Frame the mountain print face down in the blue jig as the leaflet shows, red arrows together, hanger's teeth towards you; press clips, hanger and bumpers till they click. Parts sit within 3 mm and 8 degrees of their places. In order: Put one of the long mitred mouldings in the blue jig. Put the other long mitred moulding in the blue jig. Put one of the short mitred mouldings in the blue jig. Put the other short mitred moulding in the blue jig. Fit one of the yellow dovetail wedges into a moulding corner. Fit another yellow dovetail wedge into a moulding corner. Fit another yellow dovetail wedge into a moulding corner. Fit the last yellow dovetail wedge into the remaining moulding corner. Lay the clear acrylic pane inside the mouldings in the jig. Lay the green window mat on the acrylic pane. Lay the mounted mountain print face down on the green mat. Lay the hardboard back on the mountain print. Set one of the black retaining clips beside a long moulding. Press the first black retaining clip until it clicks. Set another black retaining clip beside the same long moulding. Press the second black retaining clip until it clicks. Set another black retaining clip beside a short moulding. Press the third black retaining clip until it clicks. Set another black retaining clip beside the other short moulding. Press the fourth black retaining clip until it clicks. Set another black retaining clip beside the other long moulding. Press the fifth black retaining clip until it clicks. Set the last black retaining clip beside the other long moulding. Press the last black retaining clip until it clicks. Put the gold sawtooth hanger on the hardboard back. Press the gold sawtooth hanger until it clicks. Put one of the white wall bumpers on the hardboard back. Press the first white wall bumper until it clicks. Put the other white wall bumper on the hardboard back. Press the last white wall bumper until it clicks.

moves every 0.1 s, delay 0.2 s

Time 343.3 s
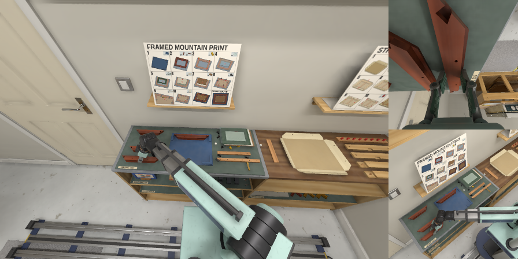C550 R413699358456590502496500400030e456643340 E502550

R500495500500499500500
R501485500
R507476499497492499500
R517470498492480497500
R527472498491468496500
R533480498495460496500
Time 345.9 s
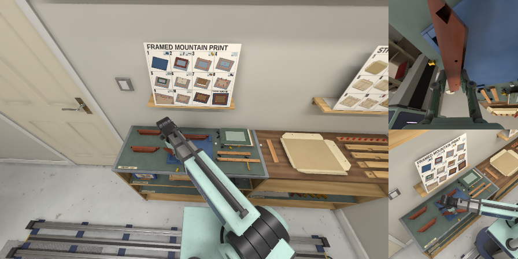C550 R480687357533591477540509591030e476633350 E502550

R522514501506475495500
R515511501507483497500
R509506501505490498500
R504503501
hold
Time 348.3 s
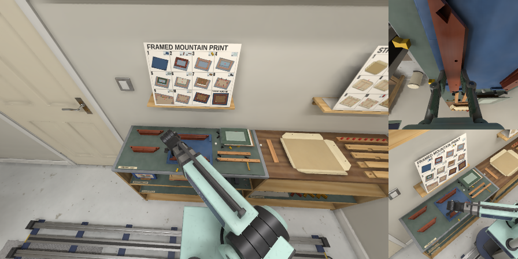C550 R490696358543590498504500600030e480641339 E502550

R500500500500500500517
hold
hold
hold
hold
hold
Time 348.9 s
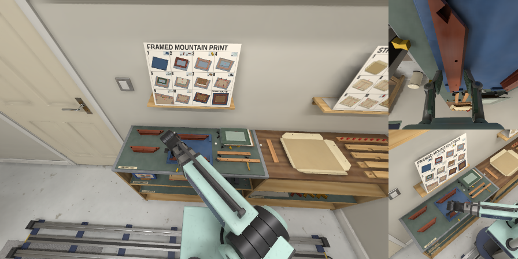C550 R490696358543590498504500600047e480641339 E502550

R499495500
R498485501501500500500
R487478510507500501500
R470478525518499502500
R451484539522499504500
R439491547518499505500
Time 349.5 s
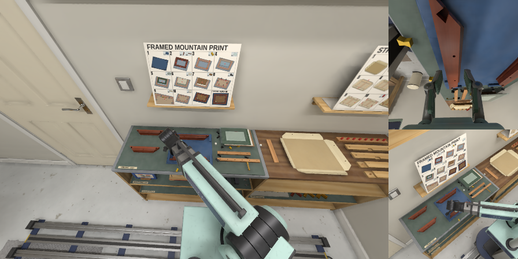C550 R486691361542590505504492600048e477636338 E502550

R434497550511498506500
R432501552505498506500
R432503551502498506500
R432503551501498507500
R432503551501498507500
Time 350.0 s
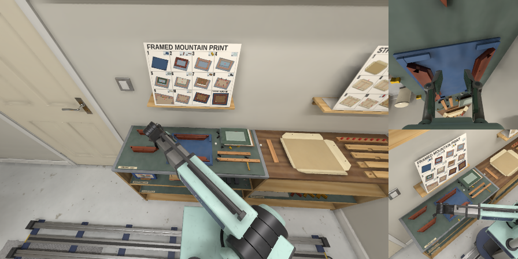C550 R459689381535591522503476597048e456635351 E502550

R432503550501498507500
R432504550498499507500
R434506548494499507500
R440507544489499507500
R449509537485499506500
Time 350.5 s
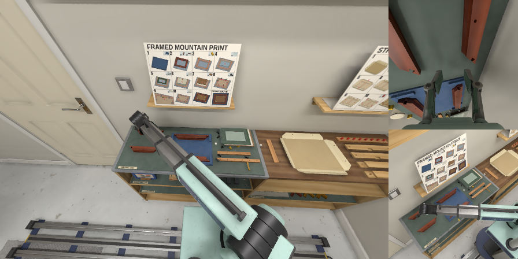C550 R430690402526594520503478598047e433635373 E502550

R461508528484500505500
R473507519486500504500
R484504511490500502500
hold
R497501502
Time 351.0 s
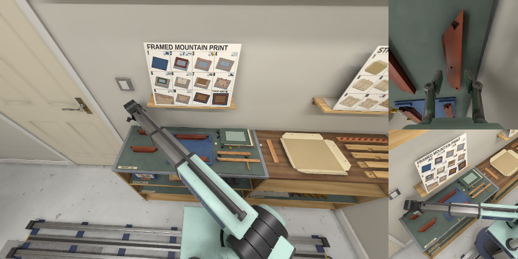C550 R414694414520598501504498600047e419636395 E502550

hold
hold
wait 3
R500506500
R500512499
R500515499
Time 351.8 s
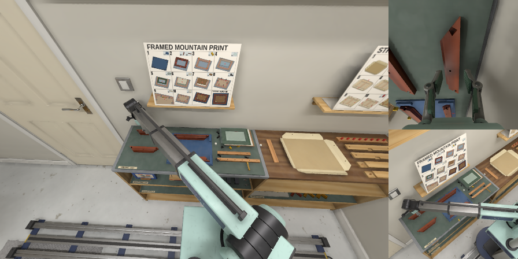C550 R413694415519598499504500600048e418637396 E502550

R500513500
hold
R500504500
hold
hold
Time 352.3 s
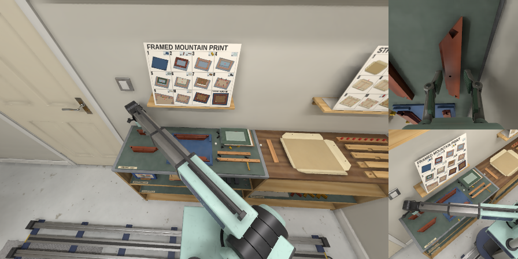C550 R413699414520598499504500600048e418641396 E502550

hold
R500500500500500500460
R500500500500500500460
R500500500500500500460
R500500500500500500460
R500500500500500500469
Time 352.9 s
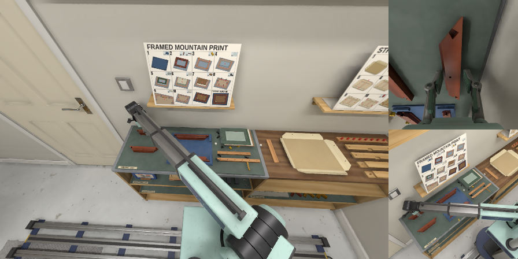C550 R413699414519598499504500600031e418641396 E502550

hold
R500498500
R501490499501500500500
R504481498503497500500
R512474493509489500500
R522472486515479499500
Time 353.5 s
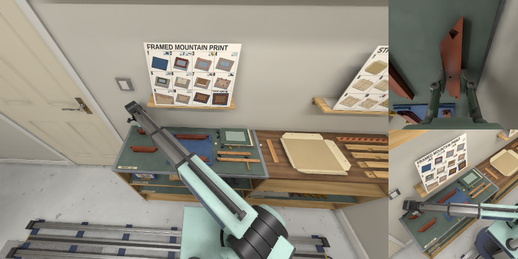C550 R413696414520598500503499600031e419638395 E502550

R533475479518470498500
R541480473516463497500
R545487470510459495500
R547492468505457493500
R548496467502457491500
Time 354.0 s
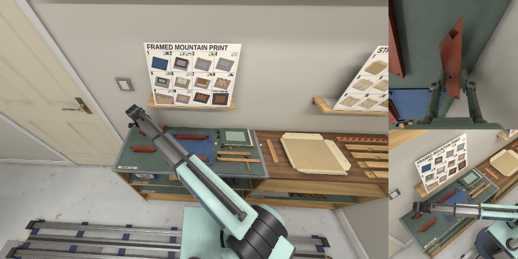C550 R427687406515595528461480590031e435632371 E502550

R549498466501457490500
R549499466500457489500
R549500466499458489500
R546505468495460491500
R541509470490463493500
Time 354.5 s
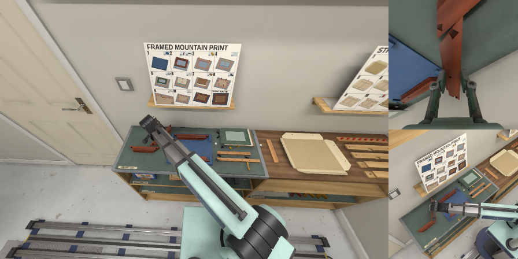C550 R448686392508593537413488548031e460631352 E502550

R534512476487470495500
R526512480486476496500
R518510486489484498500
R511507491492490499500
R506504496495495499500
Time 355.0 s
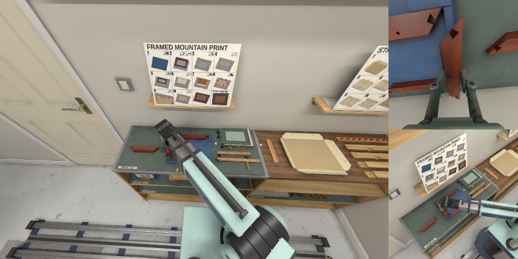C550 R462690382501597524400499508031e476633348 E502550

hold
hold
hold
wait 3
R500504499
R500507499501499500500
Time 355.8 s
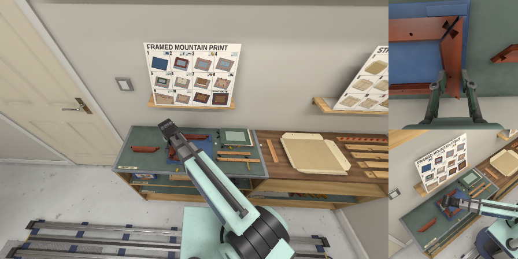C550 R463691381501598519400500504031e477633349 E502550

R502507498
R504505499
R504505499498500500500
R503506500496500501500
R501505501
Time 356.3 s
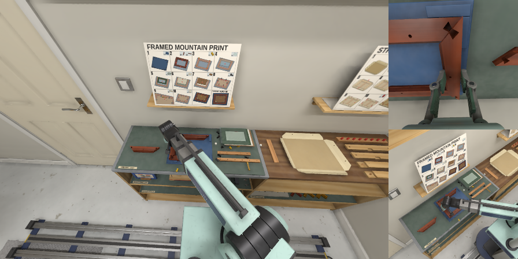C550 R464694380501598520400500503031e478635349 E502550

R501503502
R501502502500500499500
R500503502501500499500
R500504501502500500500
R500505500503500500500
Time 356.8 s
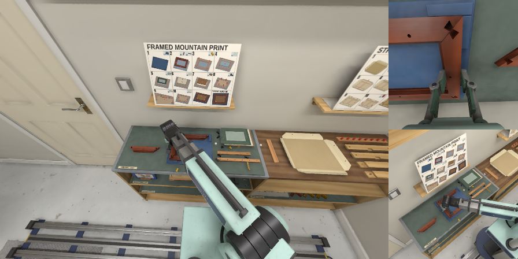C550 R464695381501599517400500503031e478636351 E502550

R499505499
R499504498
hold
hold
hold
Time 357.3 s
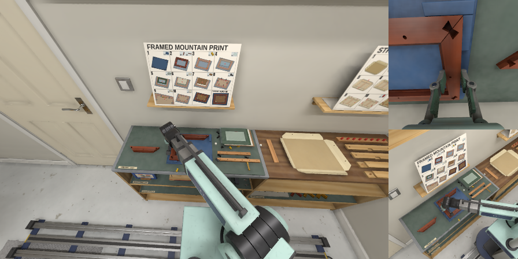C550 R464697380501598520400500503031e478638349 E502550

hold
R500501500500500500516
hold
hold
hold
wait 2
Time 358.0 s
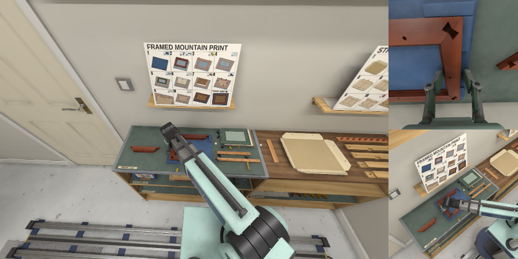C550 R464697380501598520400500503047e478638349 E502550

R499495500500501500500
R498485500500502500500
R489478499499509502500
R474477498498522504500
R459484497496534506500
R450492497495542507500
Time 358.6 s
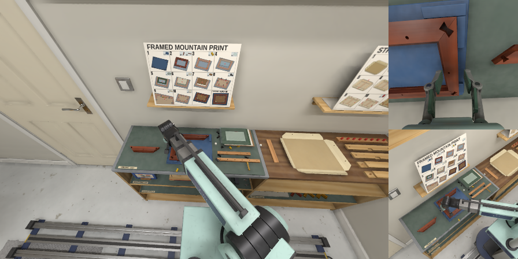C550 R461691380501598519401498513047e475633349 E502550

R447498497494545507500
R446502497494547506500
R445503497494548506500
R446503497494548505500
R447504497494547504500
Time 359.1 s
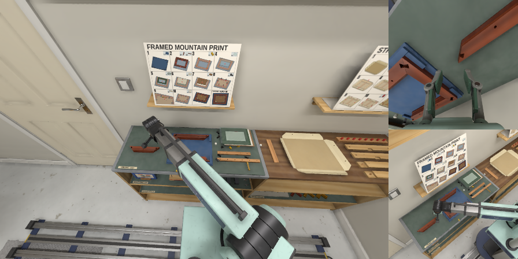C550 R439690379501599510430493571047e455632354 E502550

R449506497495545504500
R454508497495541503500
R461509497496535502500
R470509498496528501500
R479507499497519501500
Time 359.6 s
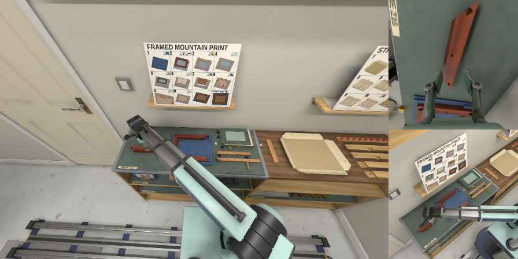C550 R418692377500600502486498599047e436634358 E502550

R488505499499511501500
hold
R498501500500502500500
hold
hold
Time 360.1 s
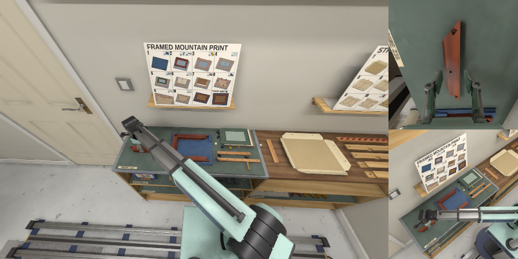C550 R412694377500600500504500600047e431636359 E502550

hold
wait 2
R500506500
R500511500
R500514500
R500513500
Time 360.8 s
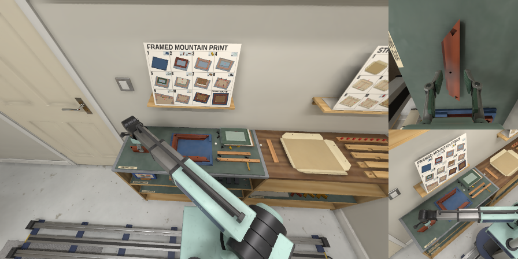C550 R412696377500600500504500600047e430637360 E502550

hold
hold
R500501500
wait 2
R500500500500500500460
R500500500500500500460
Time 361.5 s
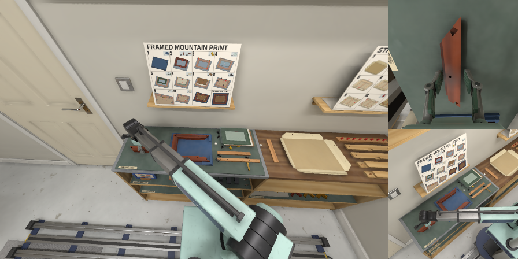C550 R412699377500600500504500600047e430640360 E502550

R500500500500500500460
R500500500500500500460
R500500500500500500490
R500500500500500500490
R501495500500500500490
R502485500500501500500
R513476500500505500500
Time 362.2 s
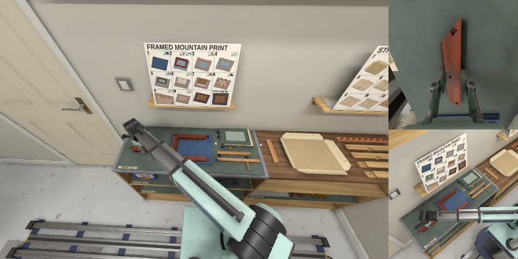C550 R412699377500600500504500600031e430640360 E502550

R531471500500511500500
R551473501500518500500
R565478500500524500500
R573486501500528500500
R576492501500529500500
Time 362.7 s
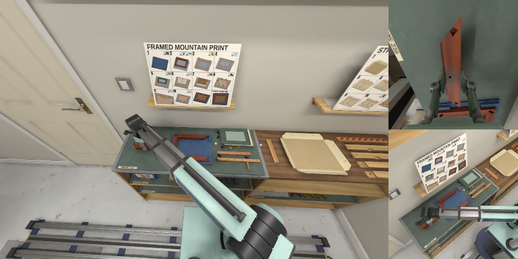C550 R424690377500600500518500598031e444631359 E502550

R577496501500530500500
R577498501500530499500
R577499500500531499500
R578499500500531499500
R578499500500532500500
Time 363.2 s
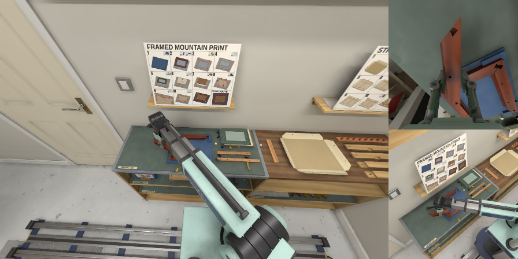C550 R456687378500600500558500582031e473629357 E502550

R578498501500532499500
R577498501500533499500
R577499501500533499500
R575502501500533499500
R572506501500532499500
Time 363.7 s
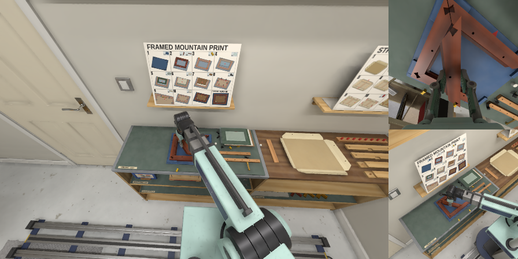C550 R489686378500600500589500546031e502628355 E502550

R564510501500528499500
R553513501500524499500
R539512501500518500500
R527510500500512500500
R516506500500507500500
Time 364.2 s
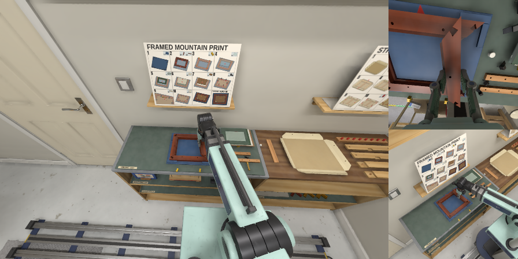C550 R517689379500600500600500505031e523631355 E502550

hold
hold
hold
hold
hold
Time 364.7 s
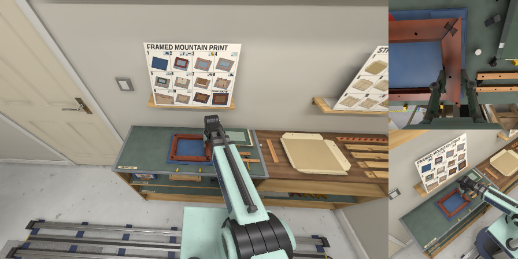C550 R522692379500600500600500497031e526632355 E502550

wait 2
R500504500
R500507501499500499500
R498508502
R496505502500500500500
R496505501502500500500
R498505499504500500500
R499504498
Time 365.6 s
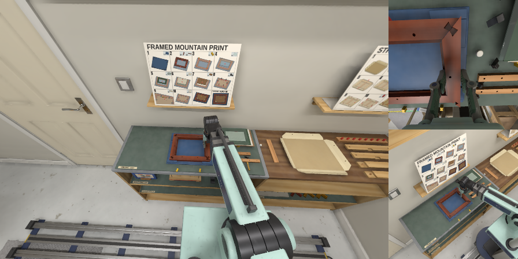C550 R521694379500600499600500497031e525634355 E502550

R500503497
R500502497500500500500
R500503498499500500500
R500505498497500500500
R500506499497500500500
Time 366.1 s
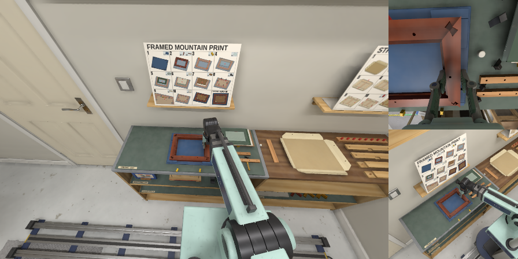C550 R521695379500600503600500497031e525636353 E502550

R501506500497500500500
R501504500
R501503500
hold
hold
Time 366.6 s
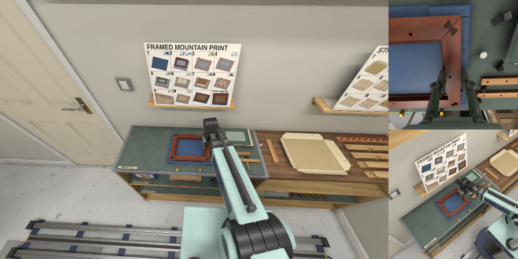C550 R521697379500600500600500496031e526637355 E502550

hold
R501501500499500500511
hold
hold
hold
R499494500
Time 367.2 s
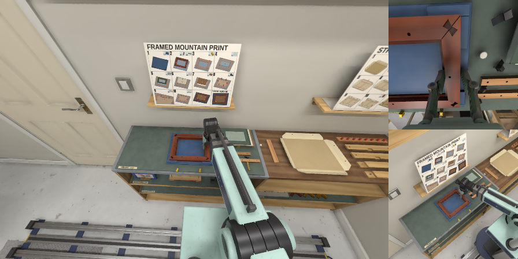C550 R522698379500600499600500496042e526637355 E502550

R498484499499499500500
R491473493494494500500
R480467482486485501500
R467467472481476501500
R456472463479468502500
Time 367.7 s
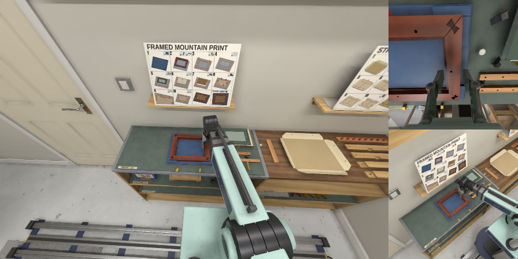C550 R519690377500600493600500503042e523632357 E502550

R449482457482462503500
R444491453487459504500
R443500452492457505500
R442504452495457506500
R445510454498459506500
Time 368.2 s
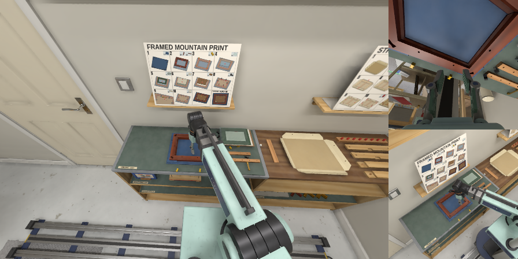C550 R498683359508596473585508552042e503627352 E502550

R449518459503462504500
R457524465508467503500
R465526473511474502500
R475522480511481501500
R483516487509487501500
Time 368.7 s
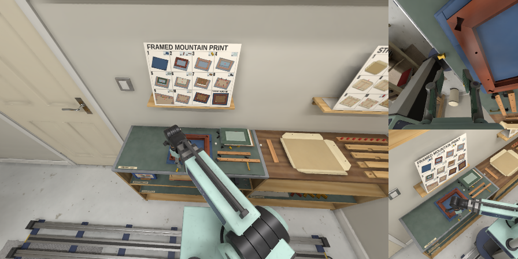C550 R478690343516597484546507589042e484632332 E502550

R490509492
R495504496503497501500
R499501499501499500500
hold
hold
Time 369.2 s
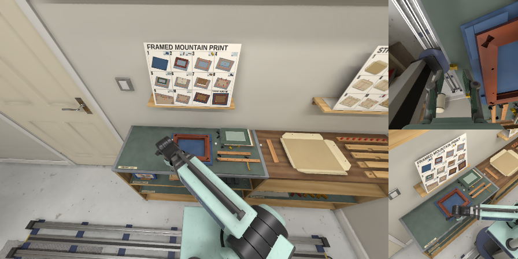C550 R473694339516598494535500594042e481635324 E502550

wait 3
R500504500500498500488
R500508501500496500500
R500511501500496500500
R500511501500497500500
R500508500
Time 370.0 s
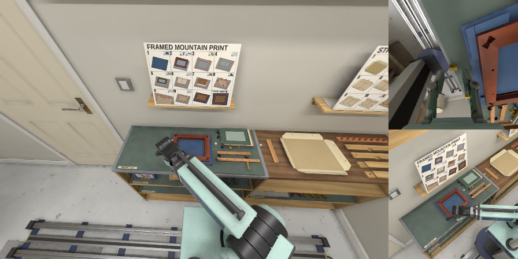C550 R474696339517598494532500595030e481637324 E502550

hold
hold
hold
R500500500500500500470
hold
hold
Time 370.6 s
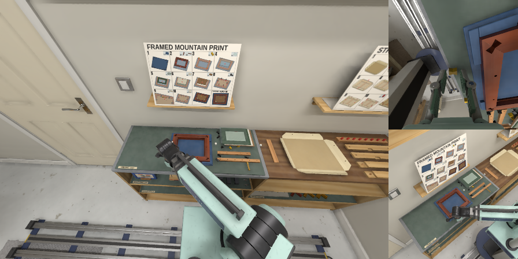C550 R474699339517598495531500595030e481639324 E502550

hold
hold
hold
R500499500
R500492501
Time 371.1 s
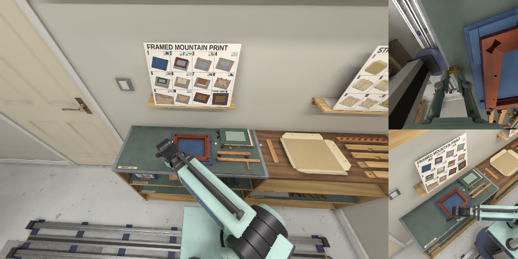C550 R474698339517598495531500595017e481638324 E502550

R500483503
R500472511
R501466519
R501467523
R501471522
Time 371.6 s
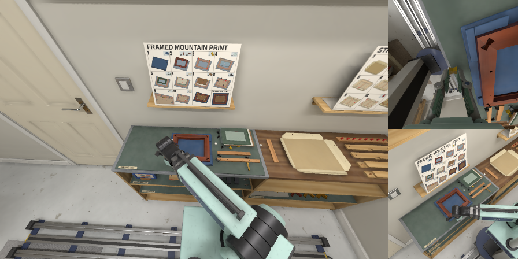C550 R474692341517598495531500595017e481632327 E502550

R501479517
R501486512
R501493506
hold
R500499501
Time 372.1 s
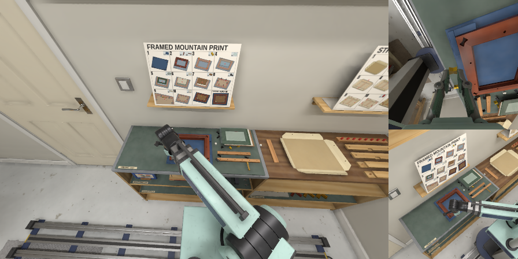C550 R474682349517598495531500595017e480625333 E502550

hold
hold
B500502500
B500507500
R499500500 B500514500
B500521500
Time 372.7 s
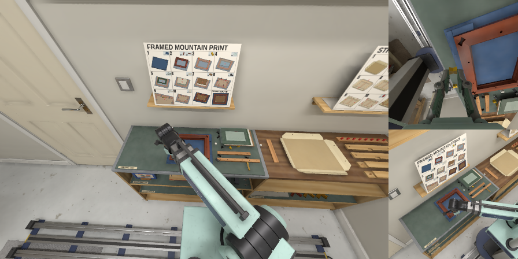C550 R474682349517598495531500595017e479625333 E502550

B500529500
B500536500
B500542500
B501548500
B501554500
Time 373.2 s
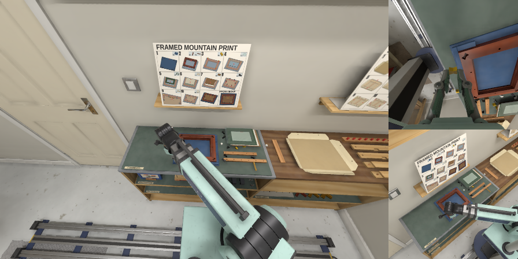C550 R474682349517598495531500595017e478625333 E502550

B500559500
B500562499
B500566499
B500569500
B500571500
